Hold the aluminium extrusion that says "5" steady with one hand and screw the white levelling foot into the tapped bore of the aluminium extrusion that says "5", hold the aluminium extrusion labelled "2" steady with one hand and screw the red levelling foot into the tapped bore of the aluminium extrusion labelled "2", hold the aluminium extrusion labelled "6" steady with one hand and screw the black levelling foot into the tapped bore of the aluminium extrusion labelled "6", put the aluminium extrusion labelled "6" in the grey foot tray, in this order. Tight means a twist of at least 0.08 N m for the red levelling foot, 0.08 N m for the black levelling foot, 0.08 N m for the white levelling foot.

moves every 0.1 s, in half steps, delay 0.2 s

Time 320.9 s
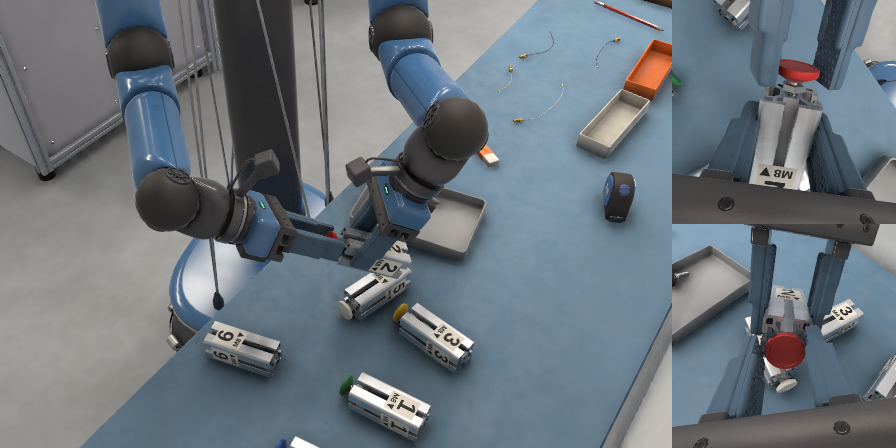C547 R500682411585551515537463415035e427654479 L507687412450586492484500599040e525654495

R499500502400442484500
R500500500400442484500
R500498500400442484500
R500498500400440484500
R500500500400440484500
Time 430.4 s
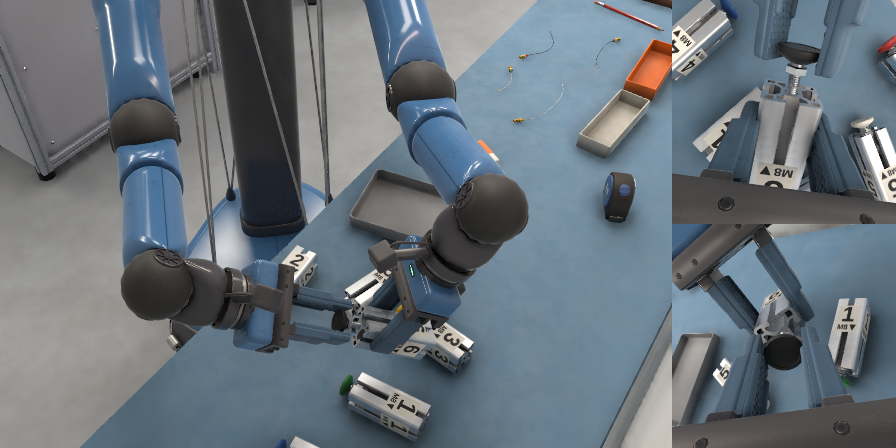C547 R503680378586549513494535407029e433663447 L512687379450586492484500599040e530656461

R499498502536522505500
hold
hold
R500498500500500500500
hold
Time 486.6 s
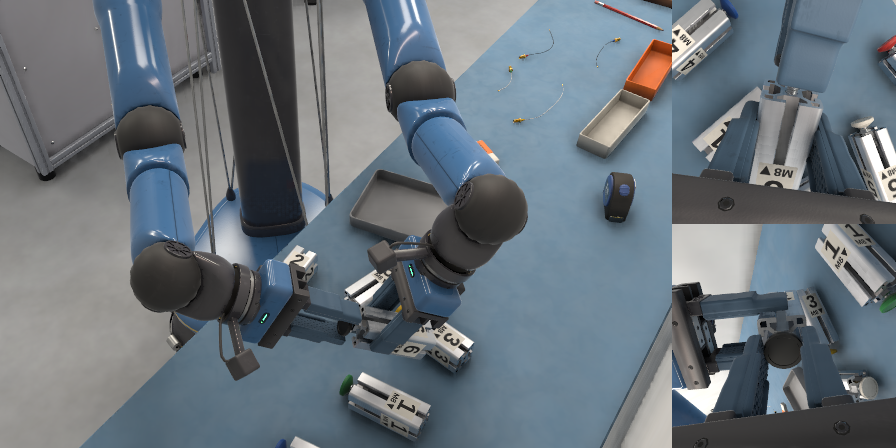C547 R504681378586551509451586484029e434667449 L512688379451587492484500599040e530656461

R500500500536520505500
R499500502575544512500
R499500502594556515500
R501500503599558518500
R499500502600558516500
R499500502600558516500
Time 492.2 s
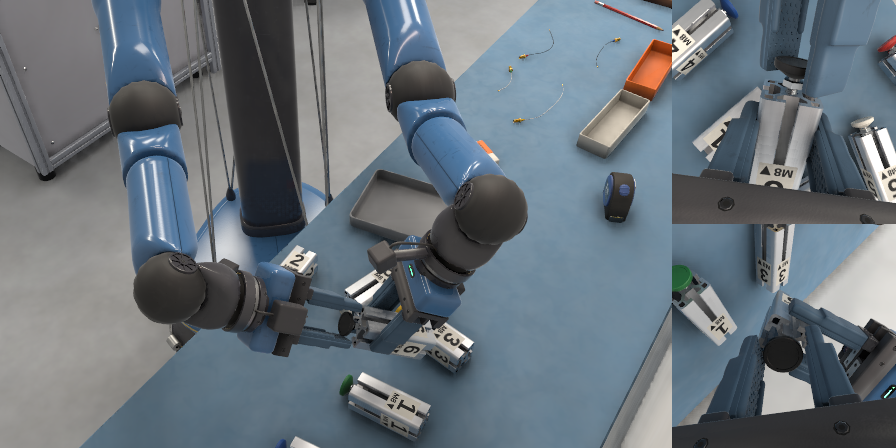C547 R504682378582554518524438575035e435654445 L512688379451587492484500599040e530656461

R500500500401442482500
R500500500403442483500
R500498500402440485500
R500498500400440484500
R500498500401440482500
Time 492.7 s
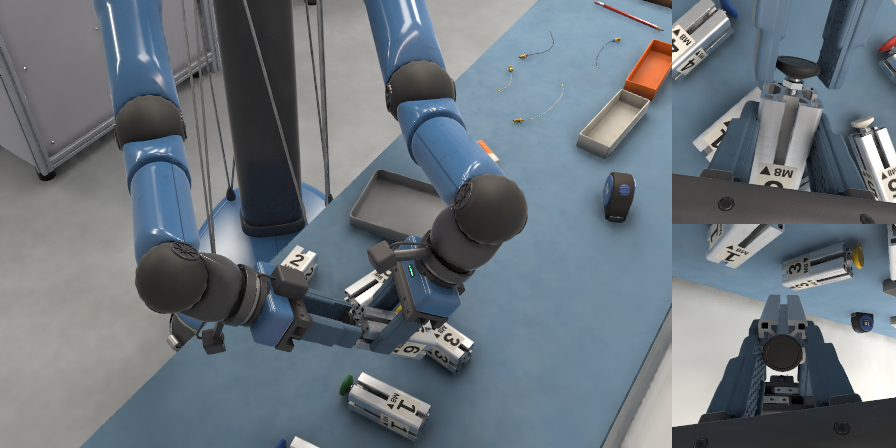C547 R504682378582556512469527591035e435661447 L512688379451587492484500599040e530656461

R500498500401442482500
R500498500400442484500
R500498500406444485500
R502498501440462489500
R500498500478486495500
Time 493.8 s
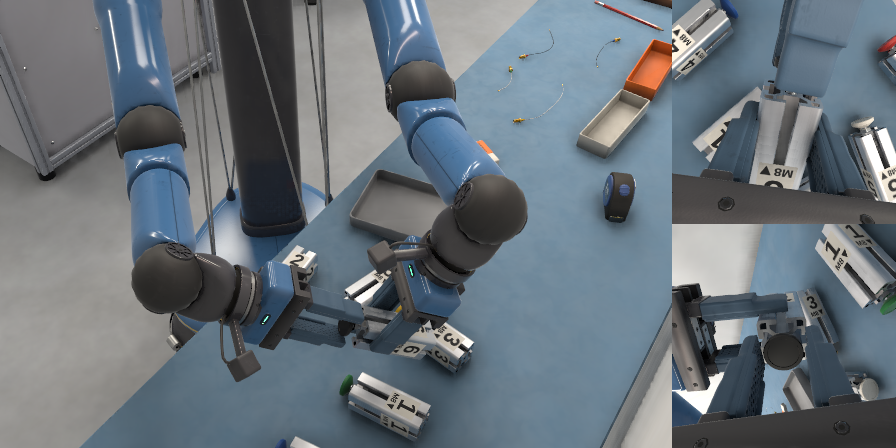C547 R505682378586551509451586484035e434667449 L512688379451587492484500599040e530656461

R499500502504504502500
R499500502539524507500
R499500502578546514500
R499500502595556516500
R499500502598558515500
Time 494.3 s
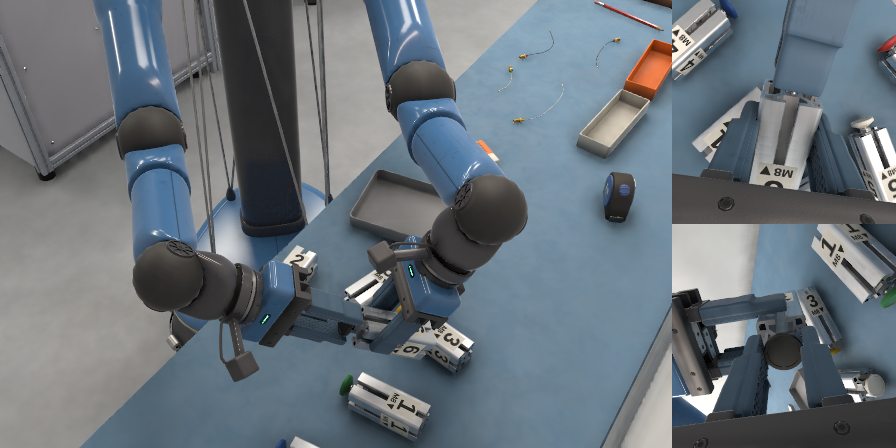C547 R505682378585551508449586498029e434667449 L512688379450587493484499599040e530656461

R499500502600558516500
R499500502602558517500
R498500504599558518500
R498500504599558518500
R498500504600558516500
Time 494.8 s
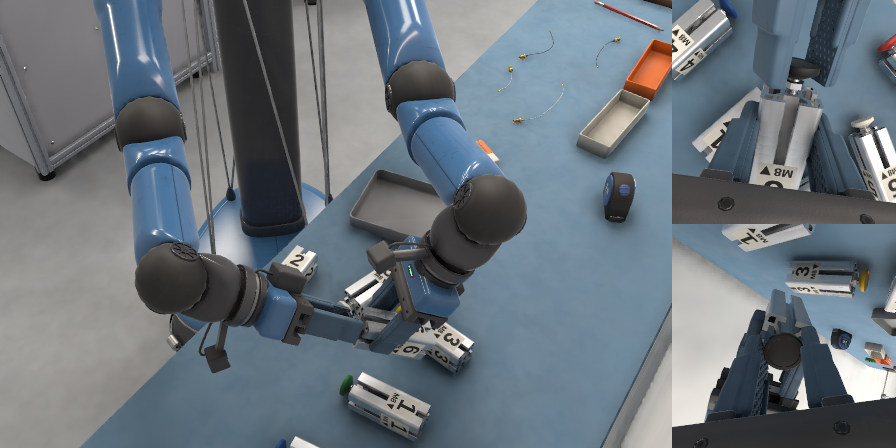C547 R505682378583554513465533587029e435661447 L512688379451587493484500599040e530656461

R498498504600560516500
R500498504599558518500
R501498503600558516500
R501498503600558516500
R501498503600558516500
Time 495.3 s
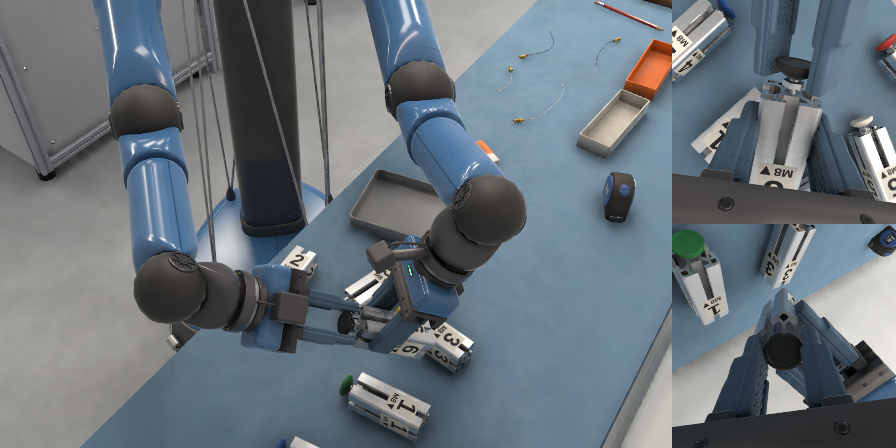C547 R505682378583553518519443580029e435654445 L512688380450587493485499599040e530656461

R501496503600558516500
R501498503602558517500
R501496503600556516500
R501496503595556516500
R501496503594556515500
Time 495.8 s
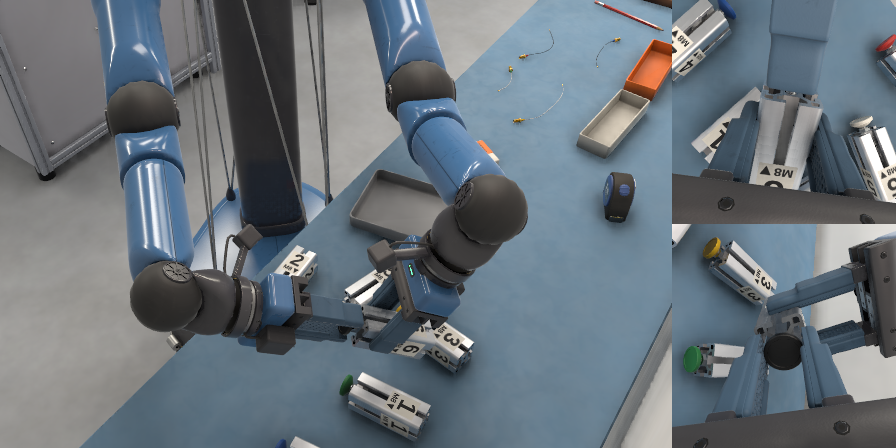C547 R505682378586548518551416481029e434654445 L512688380450586493485499599040e530656461

R501498503594554515500
R502498501595554516500
R502498501596556514500
R501498503594556515500
R500498500594556515500
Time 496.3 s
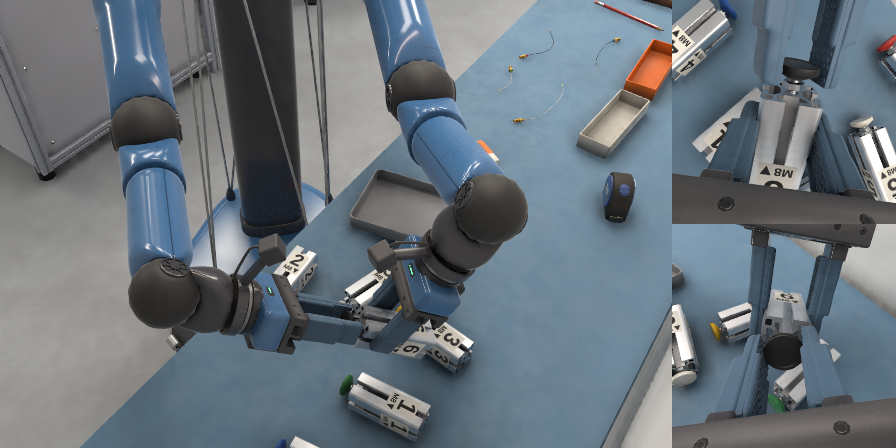C547 R505682378588546514526480406029e433662447 L512688379450587493484500599040e530656461

R500498500596556514500
R500498500598558515500
R500498500577546513500
R500498500536522505500
hold
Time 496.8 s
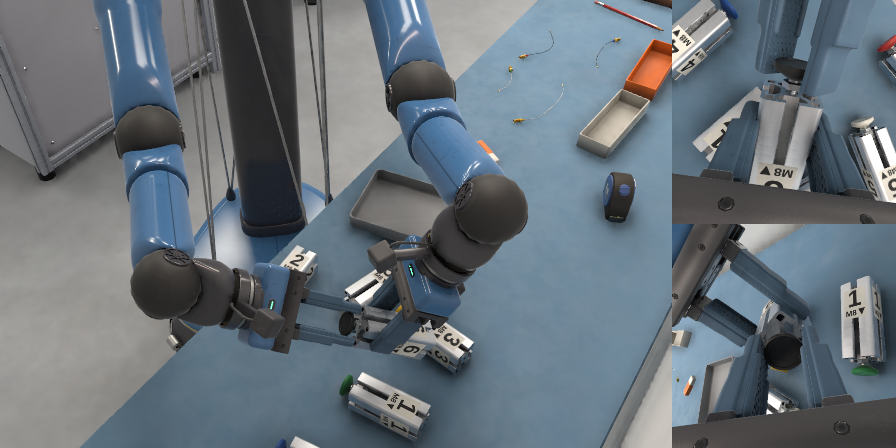C547 R505682378587548509473564428029e433667449 L512688379450586492484500599040e530656461

R499498502500500500500
hold
R499498502500500500506
hold
hold
hold
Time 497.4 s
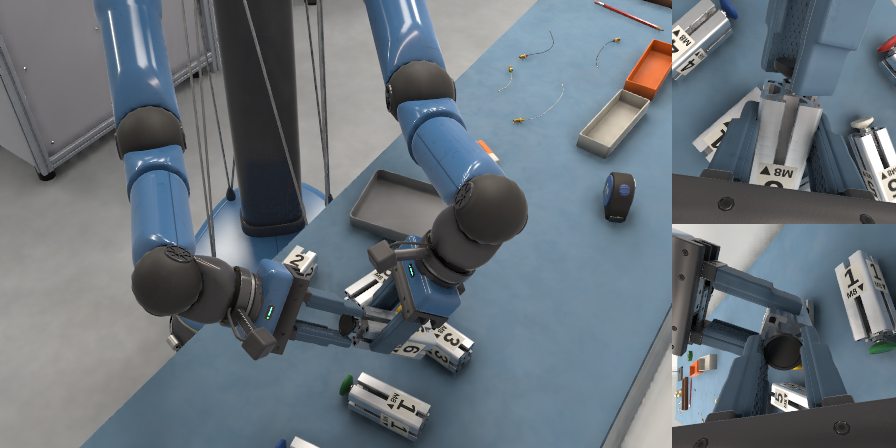C547 R505682378587549509465574443029e434667449 L512688379450586492484500599040e530656461

R500498500477488497500
R500498500439464491500
R501498503414448487500
R501498503406444485500
R498498504405444484500
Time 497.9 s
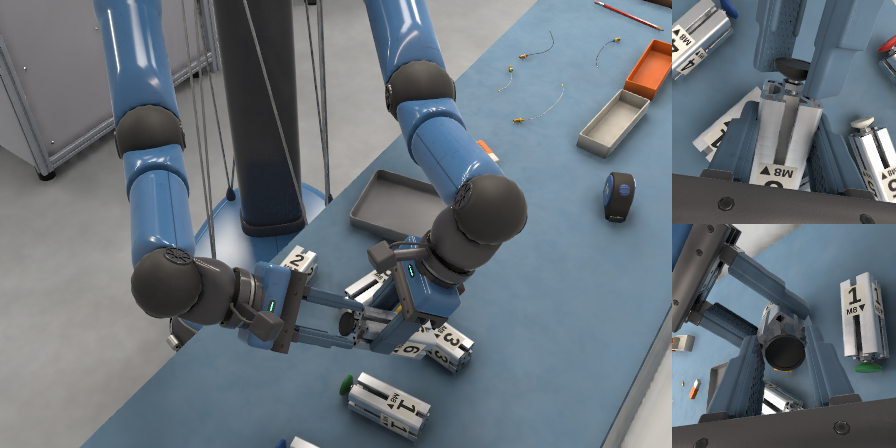C547 R505681378587547510480554418035e434667449 L512688379451587492484500599040e530656461

R498498504405444484500
R499498502406444485500
R501498503406444485500
R501500503405444484500
R498500504404442486500
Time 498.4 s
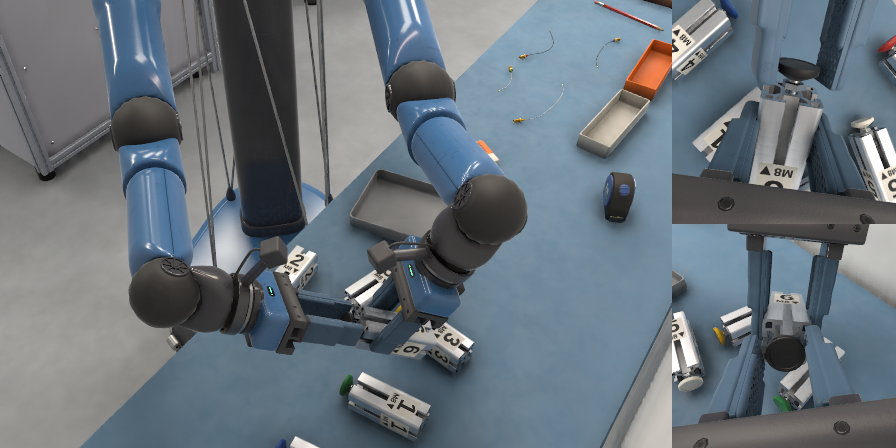C547 R505681378588546515528476407035e434662447 L512688379451587492484500599040e530656461

R499498502404442486500
R499500502405442484500
R499500502402442485500
R499500502400442484500
R499502502400440484500
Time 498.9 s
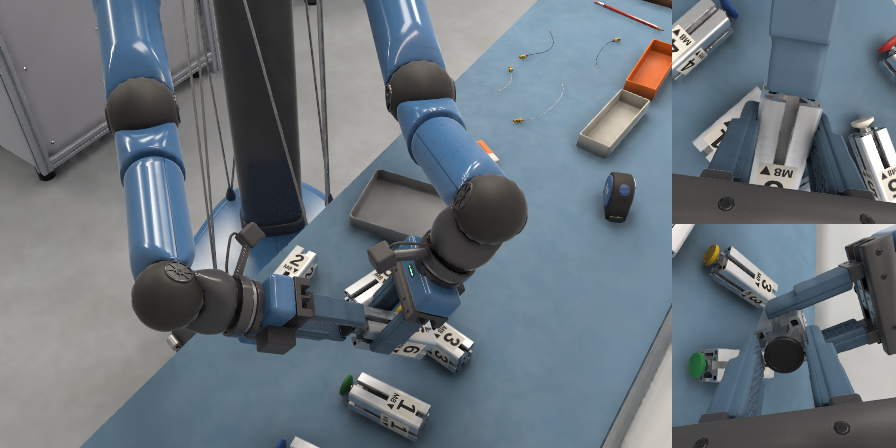C547 R505682379585549519551414497035e434652445 L512688379451587492484500599040e530656461

R498500499400440484500
R498500499400440484500
R500500500400442484500
R500498500400442484500
R500500500400440484500
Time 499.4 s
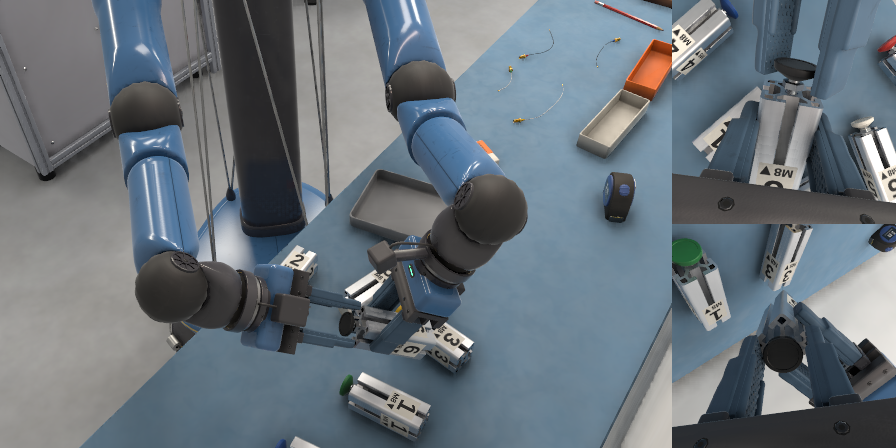C547 R505682378582555517512454588035e435654445 L512688379451587492484500599040e530656461

R500500500400440484500
R500498500401440482500
R500498500403440483500
R501496498400442484500
R500498500400442484500
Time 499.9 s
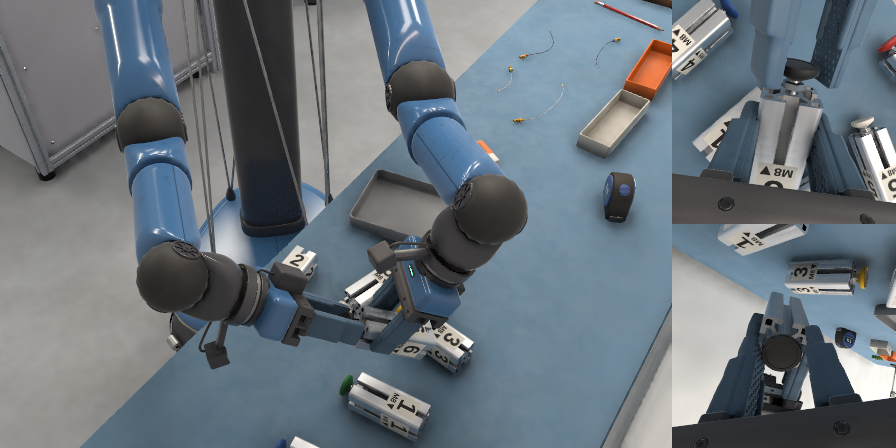C547 R505682378583555511459546578035e435663447 L512688379451587492484500599040e530656461

R500498500400442484500
R500498500406446485500
R501498503444466491500
R499498502481488497500
R500498500
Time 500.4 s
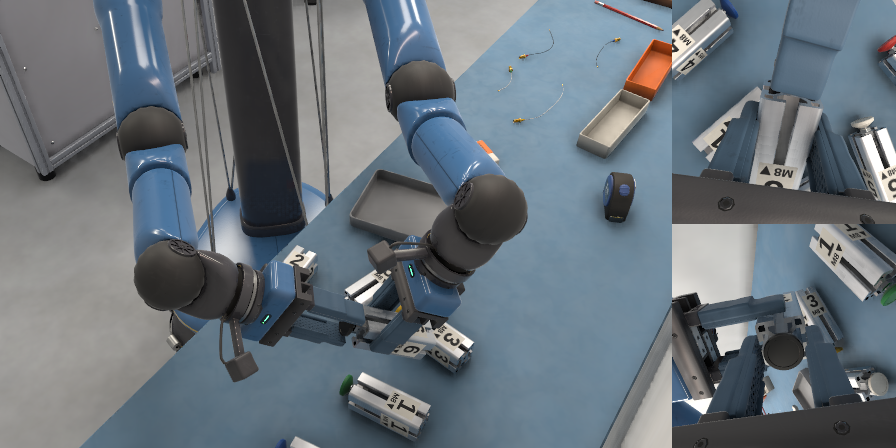C547 R505682378585552508449586493035e434668449 L512688379451587492484500599040e530656461

hold
R499498502500500500491
hold
hold
hold
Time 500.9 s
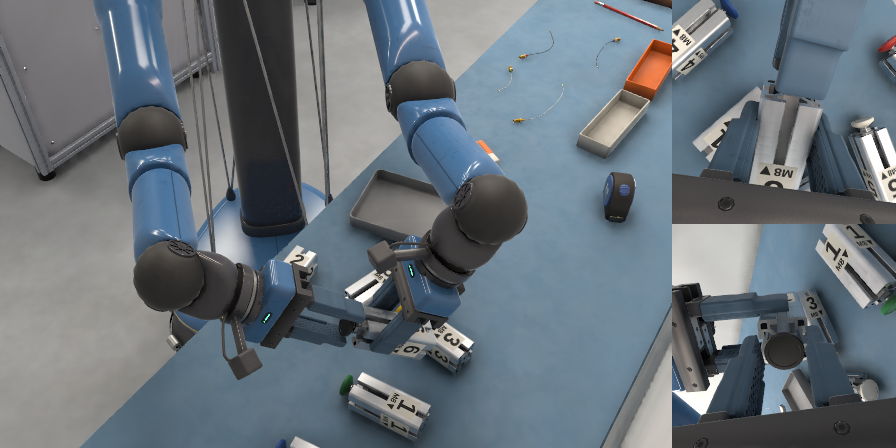C547 R505682378586551508451585483035e434667449 L512688379451587492484500599040e530656461

R502498501509504500500
R502500501544524507500
R499500502579546512500
R499500502595558516500
R499500502599560518500
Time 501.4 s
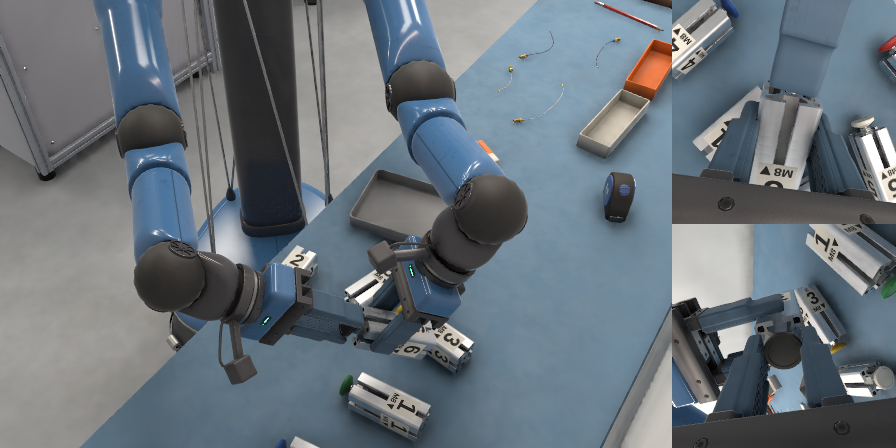C547 R505682378585552509448585500029e434666449 L512688379451587492484499599040e530656461

R501500503600558516500
R501500503600558516500
R500500504600558516500
R500500504600560516500
R500500504599558518500
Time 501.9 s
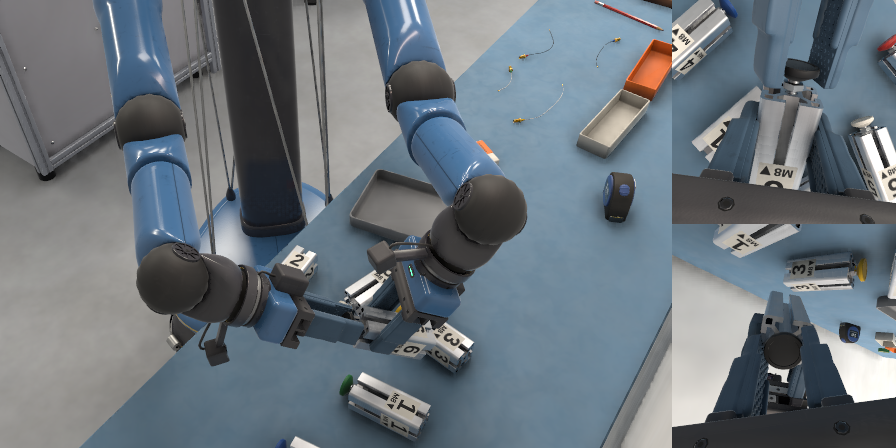C547 R505682378582555513470523593029e435661447 L512688379451587493484500599040e530656461

R500498504600558516500
R500498504600558516500
R501498503600558516500
R501498503600558516500
R501498503599558518500
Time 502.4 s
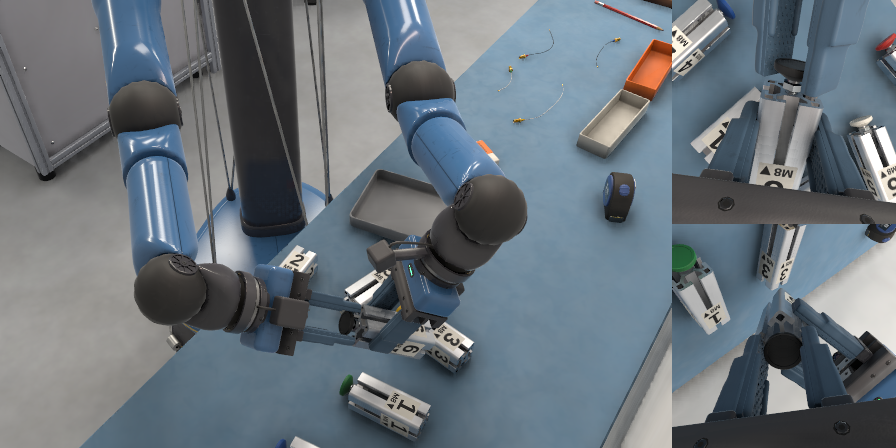C547 R505682378583552518525435571029e435654445 L512688380450586493485499599040e530656461

R503498504597556517500
R503496504595556516500
R501496503595556516500
R501496503596554514500
R503498504595554514500
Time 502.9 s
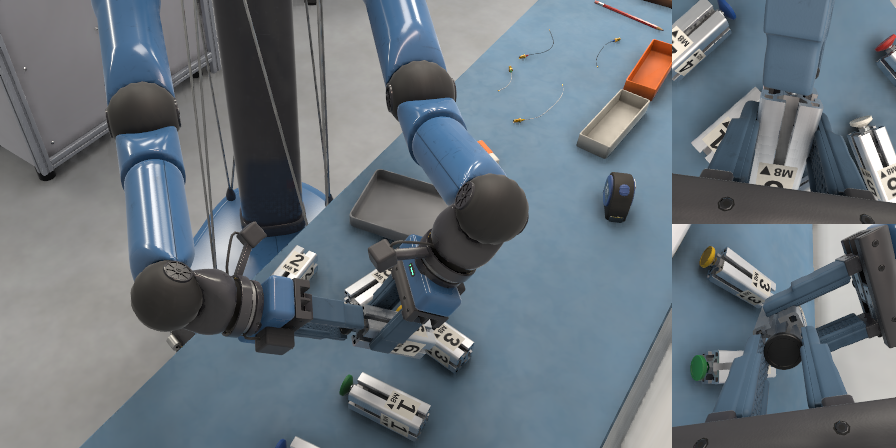C547 R505682378586548518551419472029e434654445 L512687380450586493485499599040e530656461

R504496502594554515500
R502496501595554516500
R502496501595556516500
R502498501594556515500
R502498501594556515500
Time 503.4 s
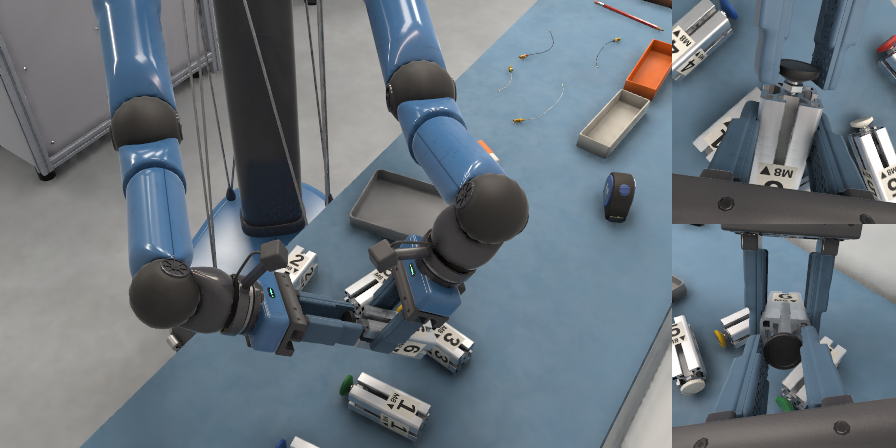C547 R505681378588546514522488403029e434661447 L512687379450586492484500599040e530656461

R502498501595556516500
R502498501598558515500
R502498501575546512500
R500498500536522505500
hold
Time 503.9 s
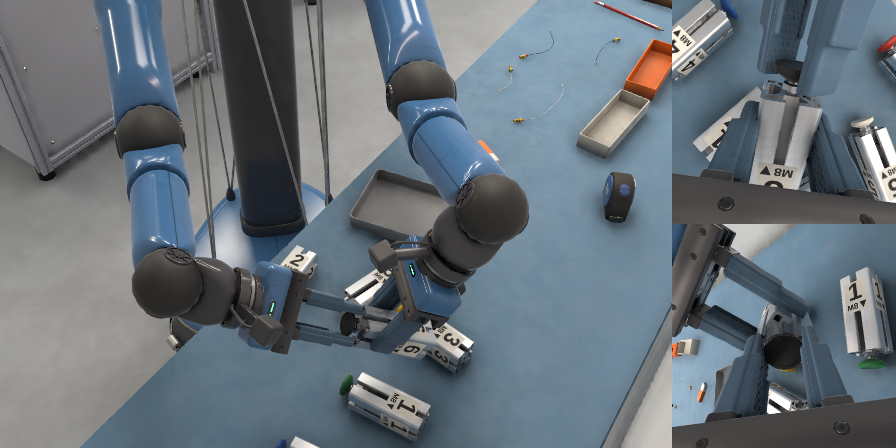C547 R505682378587548509469568434029e434667449 L512687379450586492484500599040e530656461

R500498500500502500500
hold
hold
R502498501500500500506
hold
